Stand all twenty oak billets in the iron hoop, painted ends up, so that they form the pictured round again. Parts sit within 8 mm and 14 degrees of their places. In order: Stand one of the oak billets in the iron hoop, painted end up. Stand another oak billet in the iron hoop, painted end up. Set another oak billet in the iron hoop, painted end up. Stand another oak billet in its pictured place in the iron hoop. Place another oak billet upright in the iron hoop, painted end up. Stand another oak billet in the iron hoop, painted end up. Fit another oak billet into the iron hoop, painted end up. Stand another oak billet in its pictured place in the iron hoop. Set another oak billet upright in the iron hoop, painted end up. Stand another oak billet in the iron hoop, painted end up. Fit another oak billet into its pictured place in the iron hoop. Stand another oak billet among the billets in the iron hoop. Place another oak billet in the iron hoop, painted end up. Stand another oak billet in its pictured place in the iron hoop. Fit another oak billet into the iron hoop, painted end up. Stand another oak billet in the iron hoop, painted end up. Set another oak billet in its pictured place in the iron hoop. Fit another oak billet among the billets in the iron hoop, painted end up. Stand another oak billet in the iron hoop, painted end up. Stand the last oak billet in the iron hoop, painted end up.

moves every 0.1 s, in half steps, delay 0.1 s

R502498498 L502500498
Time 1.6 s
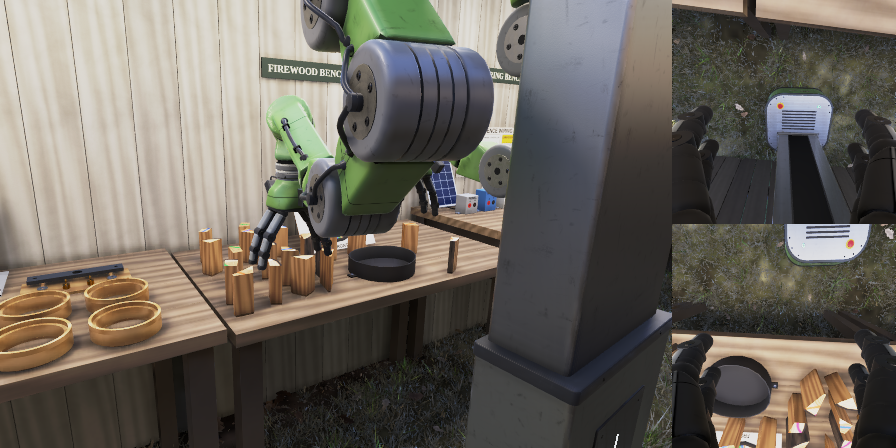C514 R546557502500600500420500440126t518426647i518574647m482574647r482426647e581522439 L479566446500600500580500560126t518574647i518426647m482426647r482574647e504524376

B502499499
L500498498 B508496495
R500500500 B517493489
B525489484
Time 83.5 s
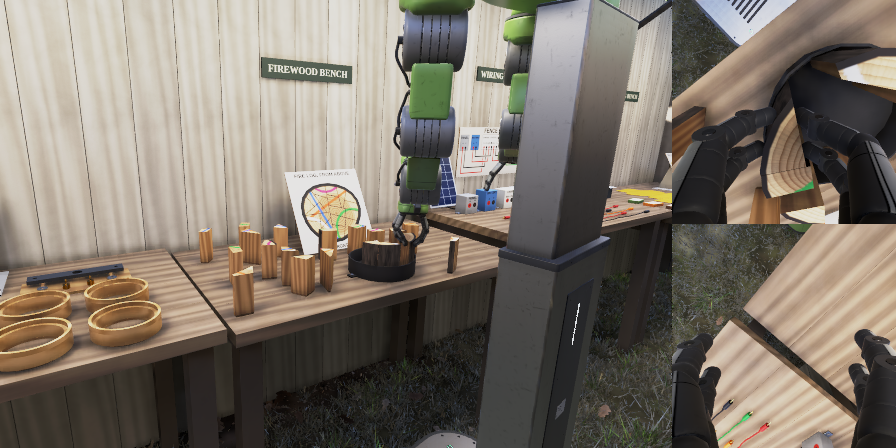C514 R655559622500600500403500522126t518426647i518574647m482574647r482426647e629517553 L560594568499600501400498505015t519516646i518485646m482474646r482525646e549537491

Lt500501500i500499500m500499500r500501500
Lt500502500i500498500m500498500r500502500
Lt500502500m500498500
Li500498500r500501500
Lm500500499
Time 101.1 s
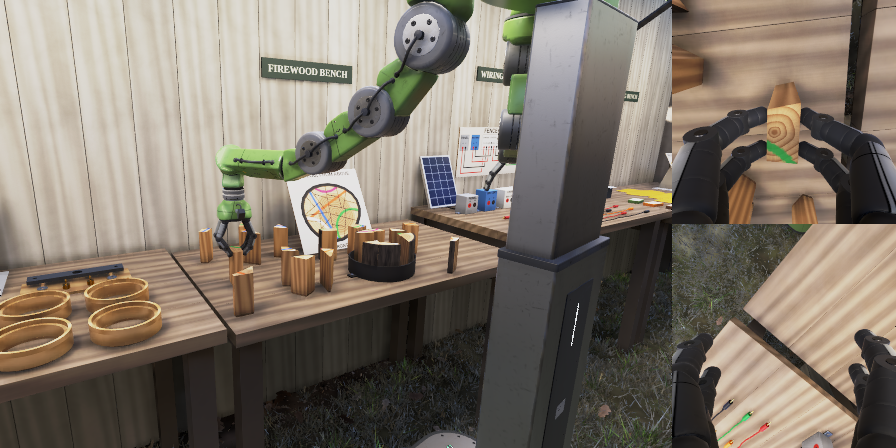C514 R655559622500600500403500522126t518426647i518574647m482574647r482426647e629518553 L429595538500600500409500458024t519519646i518479646m482478646r482520646e492521494

Lr500479492
hold
hold
L502484498
L500462498
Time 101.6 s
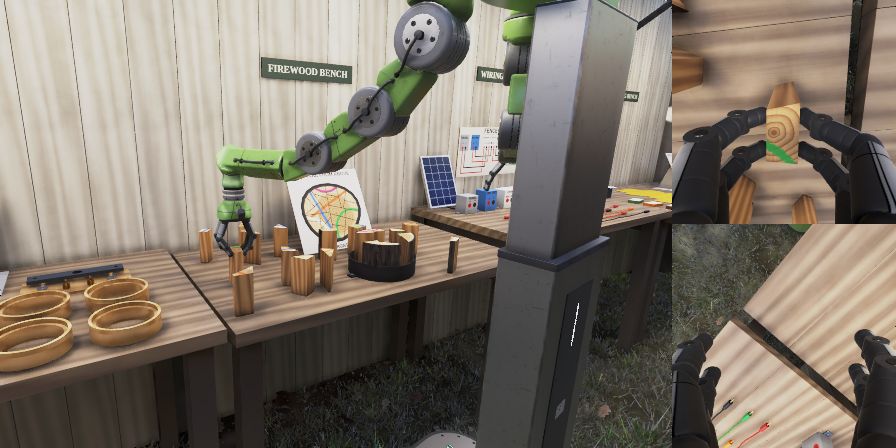C514 R655559622500600500403500522126t518426647i518574647m482574647r482426647e629518553 L429594538500600500409500458023t519518646i518479646m482478646r482519646e492521494

L500426498
L502392498
L508376499500504500500
L521380504500508498500
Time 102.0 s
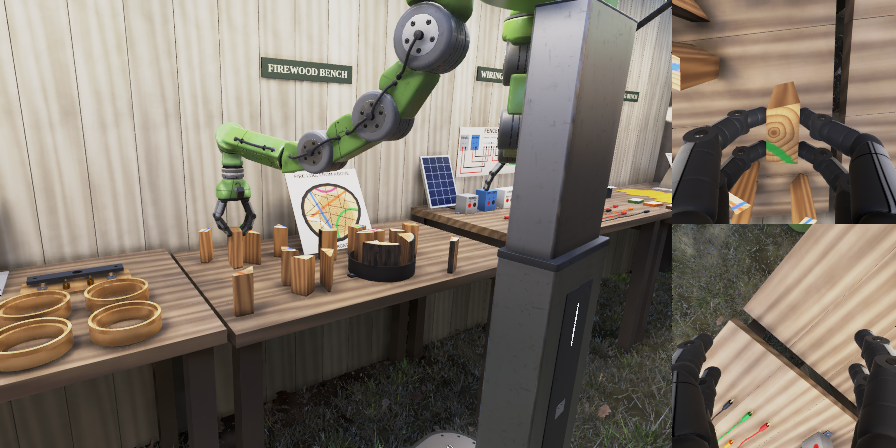C514 R655559622500600500403500522126t518426647i518574647m482574647r482426647e629518553 L429573538499600501409499459023t519518646i518479646m482478646r482519646e493519494

L546412514498516498500
L574448525498528498500
L601478534498540498500
L618490540500546498500
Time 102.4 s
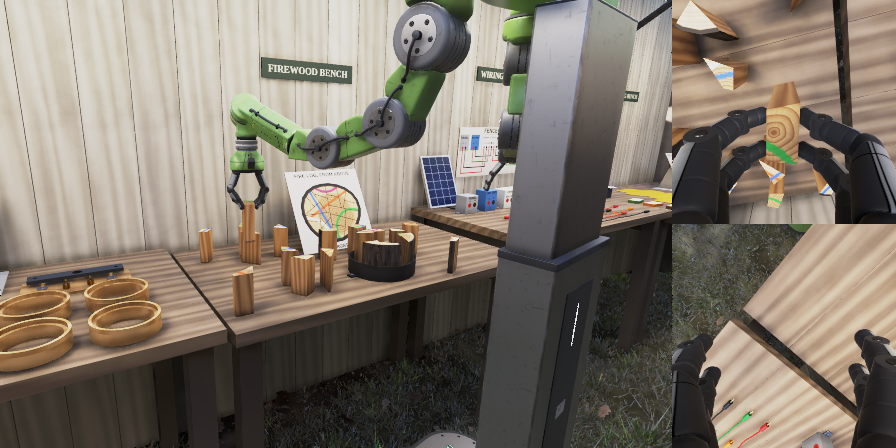C514 R655559622500600500403500522126t518426647i518574647m482574647r482426647e629518553 L444560544499600500403499477023t519518646i518479646m482478646r482519646e501518495

L624498541500550498500
L626500541500552498500
L626500539500554498500
L624500539500556498500
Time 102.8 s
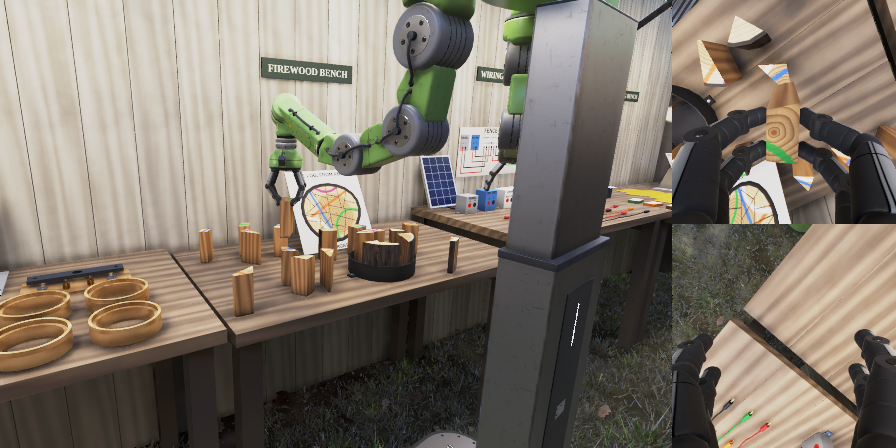C514 R655559622500600500403500522126t518426647i518574647m482574647r482426647e629518553 L471560553499600500401499516023t519518646i518479646m482478646r482519646e516522494

L624500541500556498500
L624498541500556498500
L624498539500556498500
L624500539500558498500
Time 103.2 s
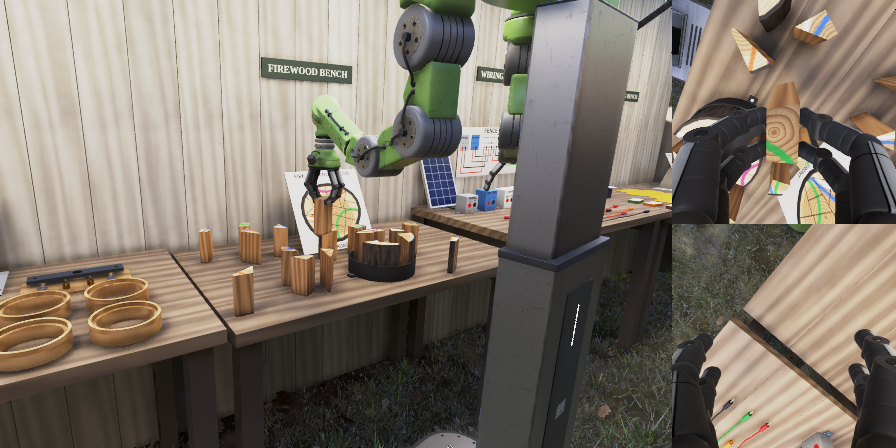C514 R655559622500600500403500522126t518426647i518574647m482574647r482426647e629518553 L498560562500600500417500555023t519518646i518479646m482478646r482519646e528522495

L622498539500558498500
Re500502502 L622498539500556498500e542482513
L622498539502556498500
L617500536502554498500
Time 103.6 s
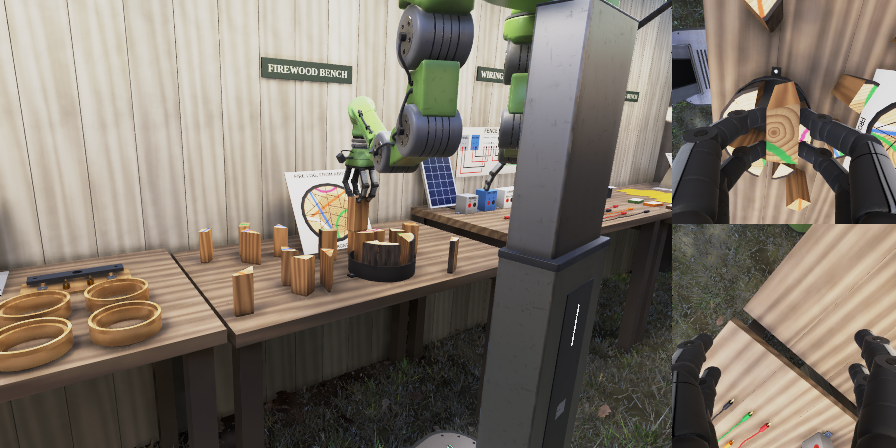C514 R655559622500600500403500522126t518426647i518574647m482574647r482426647e629518553 L525560571500600500448500585023t519518646i518479646m482478646r482519646e537519498

L603502532502546500500
L586502528502538500500
L555506517502524498500
L527512507502512498500
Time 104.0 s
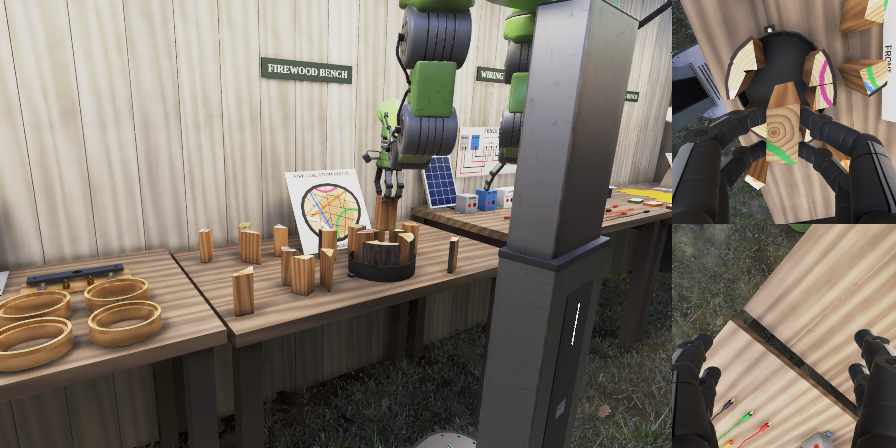C514 R655559622500600500403500522126t518426647i518574647m482574647r482426647e629518553 L544561578500600500474500597023t519518646i518479646m482478646r482519646e544518503

L508508499500504498500
hold
hold
L500498496502500500500
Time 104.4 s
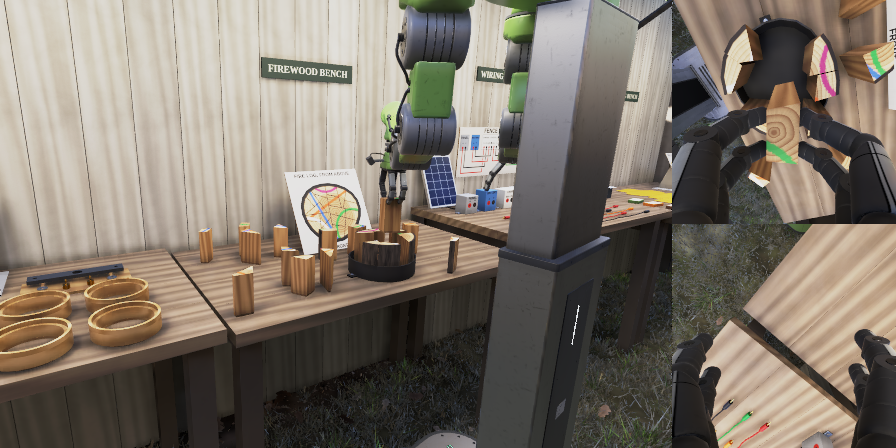C514 R655559622500600500403500522126t518426647i518574647m482574647r482426647e629518553 L545563578500600500476501597023t519518646i518479646m482478646r482519646e544519503

hold
hold
L498502500498500500500
L496508500i500520492r500480493
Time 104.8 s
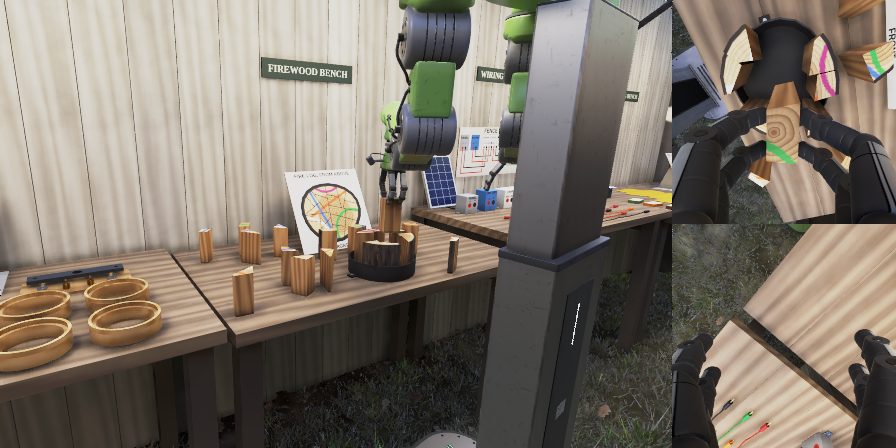C514 R655559622500600500403500522126t518426647i518574647m482574647r482426647e629518553 L545563578500600500476501597023t519518646i518479646m482478646r482519646e544519503

L498514500
L500520498
L500526496
L500532496
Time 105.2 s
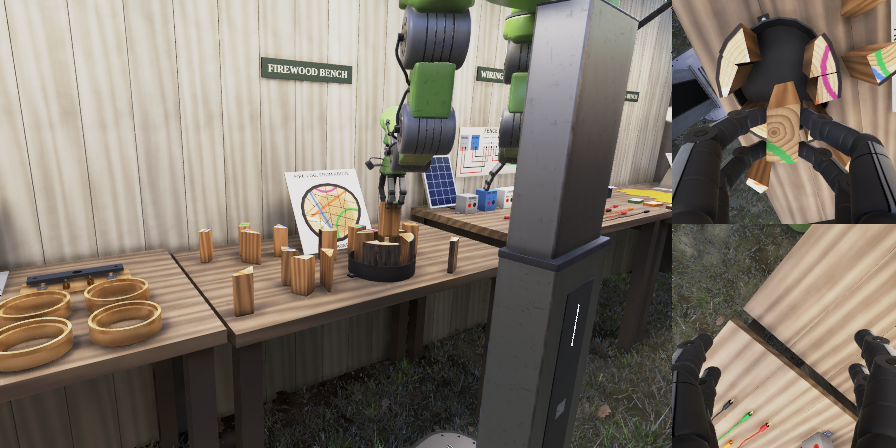C514 R655559622500600500403500522126t518426647i518574647m482574647r482426647e629518553 L545568579500600499476501597023t519518646i518479646m482478646r482519646e544521503

L500540496
L500548498
L500550498
L501548496
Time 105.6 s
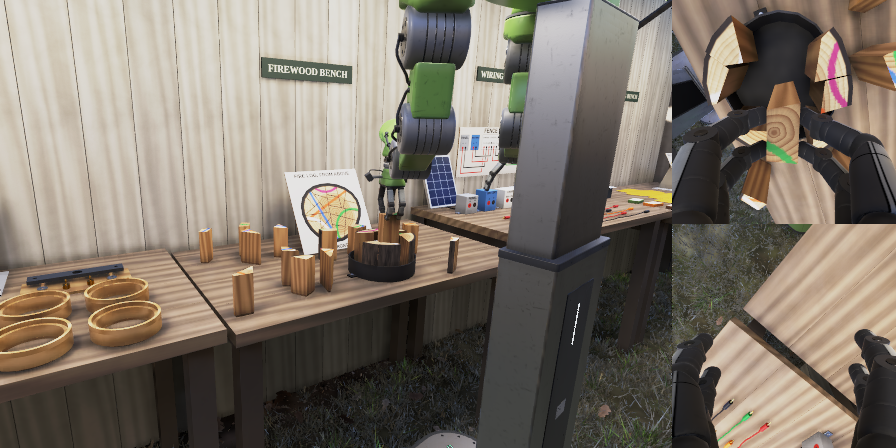C514 R655559622500600500403500522126t518426647i518574647m482574647r482426647e629518553 L545578579500600499476501597023t519518646i518479646m482478646r482519646e544525503

L501548496
L504548498
L504544498
L504536498502502500500
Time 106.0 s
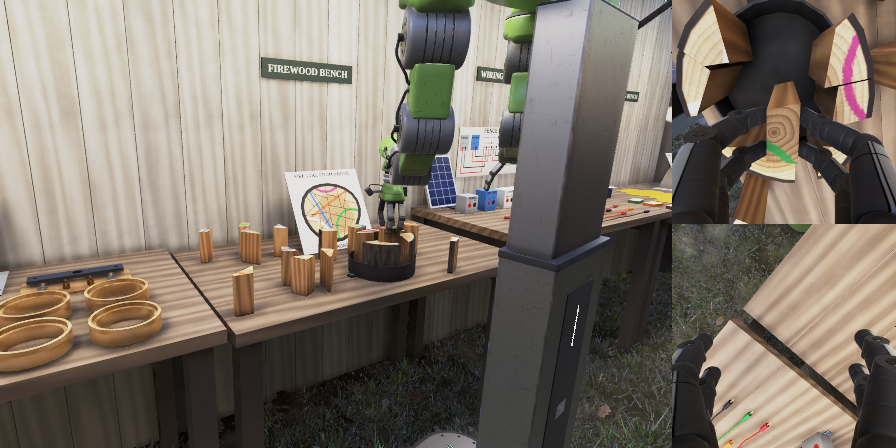C514 R655559622500600500403500522126t518426647i518574647m482574647r482426647e629518553 L545589579500600499476501597023t519518646i518479646m482478646r482519646e544529502

L502524498
L500514498t500490496i499516494m499517494r499485494
L500506496500500500500t500497499i500505499m500506499r500495499
Lt500501500i500499500m500499500r500501500
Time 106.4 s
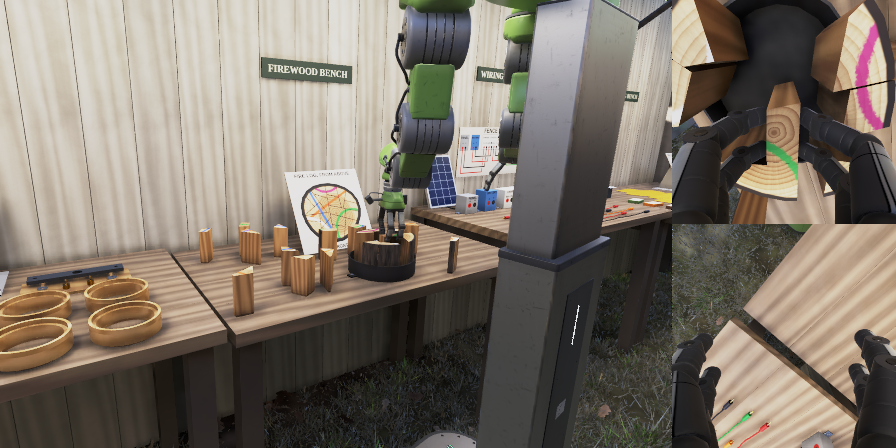C514 R655559622500600500403500522126t518426647i518574647m482574647r482426647e629518553 L546593579500600499477501597024t519519646i518479646m482478646r482520646e544530502

Lt500501500r500501500
L500500498t500501500i500498500m500498500r500502500
Lt500502500i500498500m500498500r500502500
Lt500504500i500497500m500497500r500503500
Lt500503500
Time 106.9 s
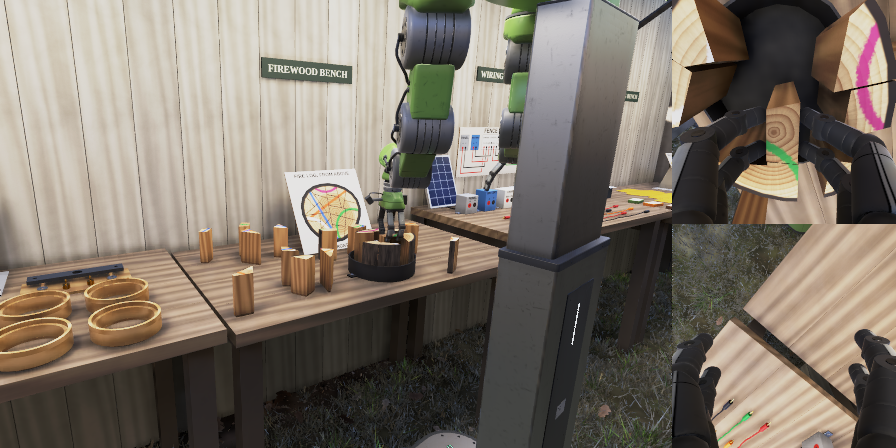C514 R655559622500600500403500522126t518426647i518574647m482574647r482426647e629518553 L546593579500600499477501597029t519521646i518476646m482475646r482523647e544530502

Lt500503500r500503500
Lm500501500
Lm500501500
Lt500501500
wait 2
L500482498
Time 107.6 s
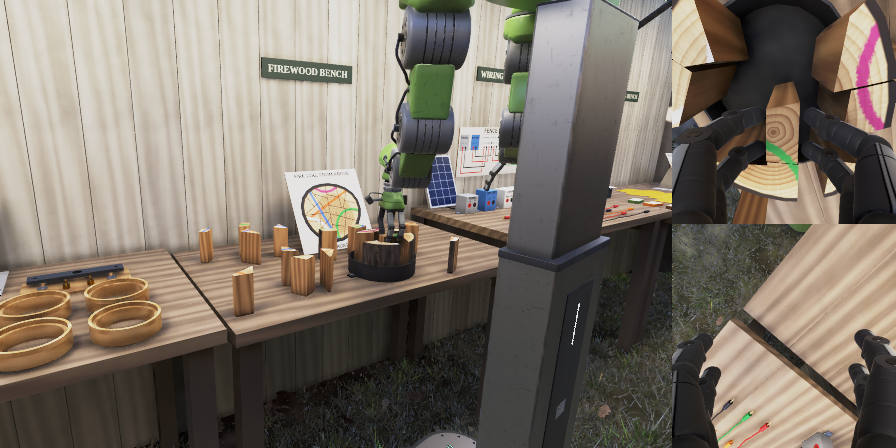C514 R655559622500600500403500522126t518426647i518574647m482574647r482426647e629518553 L546593579500600499477501597035t519526646i518474646m482474646r482526647e544530502

L500462496
L495444495500498500500
L489436491500492500500t500499500i500501500m500501500r500499500
L468454482500474500500t500496499i500505499m500506499r500494499
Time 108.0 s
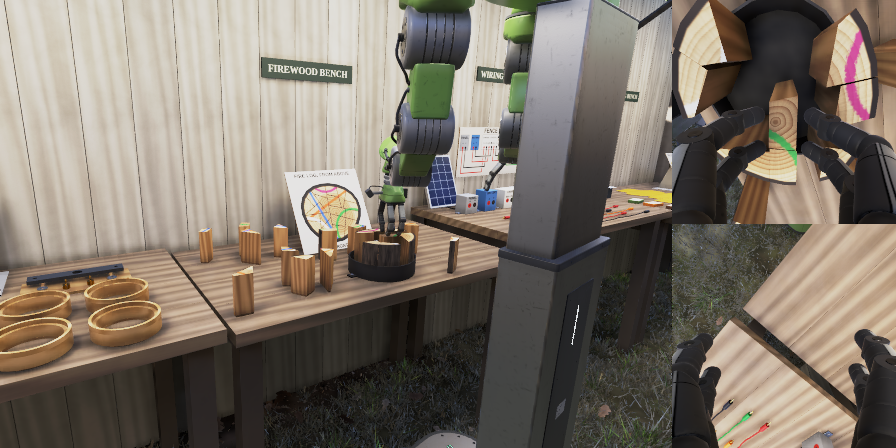C514 R655559622500600500403500522126t518426647i518574647m482574647r482426647e629518553 L545584578500600499476501597035t519526646i518474646m482474646r482526647e544527501

L442482471500456500500t500499500i500501500m500501500r500499500
L416496458500438500500
L399498450498422500500
L390500445498414500500
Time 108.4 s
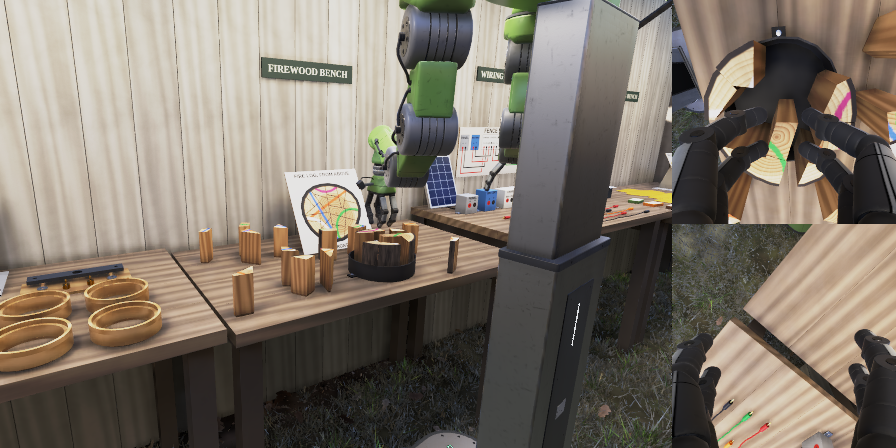C514 R655559622500600500403500522126t518426647i518574647m482574647r482426647e629518553 L531580572501600500441500581032t519524646i518476646m482476646r482524646e538530495

L390500443500412500500
L390502443500410500500
L388502443498408502500
L388500445498410502500
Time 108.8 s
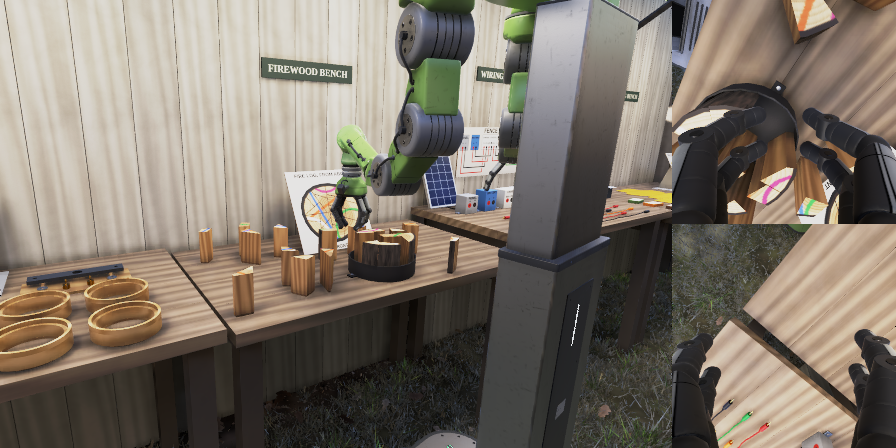C514 R655559622500600500403500522126t518426647i518574647m482574647r482426647e629518553 L506580560501600501403501526033t519524646i518476646m482476646r482524647e532533488

L388498445498410500500
L390500445498410500500
L390502445498412502500
L403510451498424502500
